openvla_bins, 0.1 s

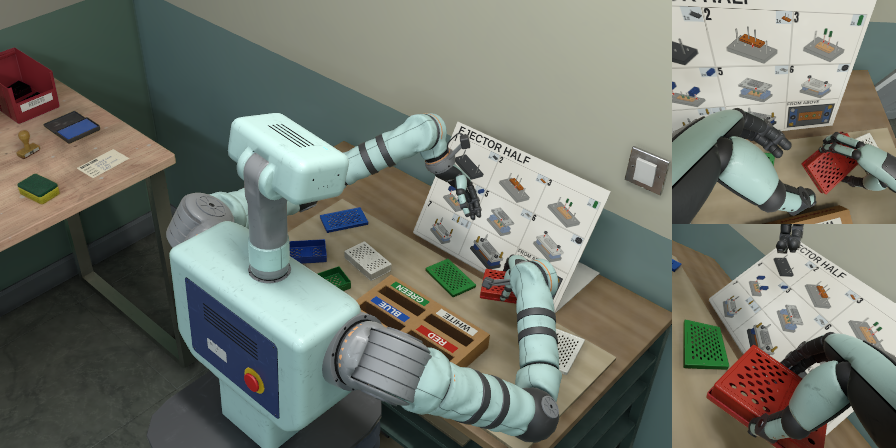R 365 128 1828, -14 56 82, 25 -78 58, 57, tips 13 5 105, 17 74 105, 3 75 105. L 288 -25 1815, 28 94 -20, -46 -5 -89, 46, tips 13 -10 105, 18 -68 105, 4 -69 105. Base. Camera 1353, -2 -78 -62

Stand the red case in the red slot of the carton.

125 121 123 140 134 122 132 128 128 128 128 128 128 128 128 128 128 128 128 128 128 128 146 128 128 128 128 128 128 128 128 128 128 128 128
